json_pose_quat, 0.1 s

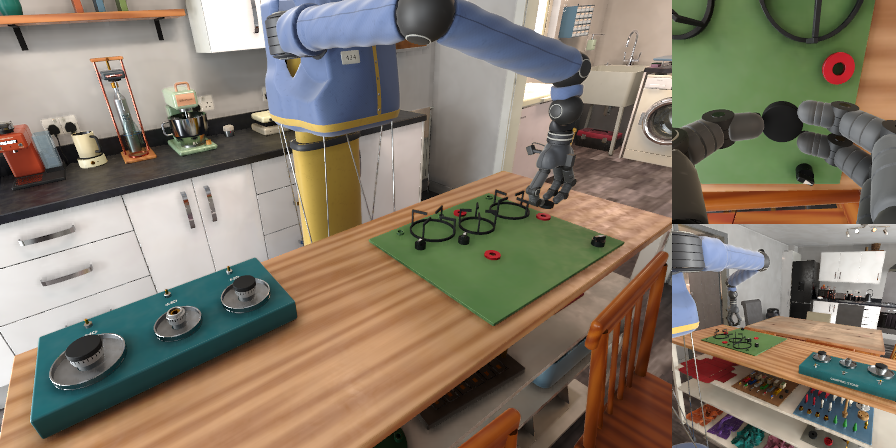R 779 184 97, 1 -1 -100, 9 100 -1, 29, tips 0 -29 160, 15 21 161, -15 23 161. Base. Camera 1282 -837 584, -76 46 -47, 55 83 -7
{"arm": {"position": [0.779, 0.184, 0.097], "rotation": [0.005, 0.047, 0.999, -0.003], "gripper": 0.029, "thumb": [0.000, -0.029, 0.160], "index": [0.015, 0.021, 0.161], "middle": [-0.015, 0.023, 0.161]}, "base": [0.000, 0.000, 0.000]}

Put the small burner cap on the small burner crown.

{"arm": {"position": [0.772, 0.141, 0.127], "rotation": [0.001, 0.047, 0.999, -0.003], "gripper": 0.014, "thumb": [0.000, -0.021, 0.156], "index": [0.015, 0.015, 0.158], "middle": [-0.015, 0.017, 0.158]}}
